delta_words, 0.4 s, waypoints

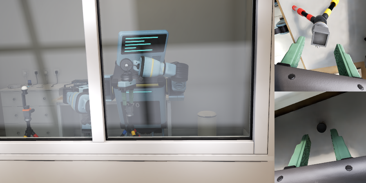R -248 530 1416, -5 96 -27, -98 0 20, 38. L -66 340 1596, 0 100 0, -52 0 -85, 56. Base. Camera 643, -1 17 98, 100 4 0

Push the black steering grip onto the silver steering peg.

R left 9 down 44 near 18 L right 7 down 41 near 2 ccw 3 B500500500
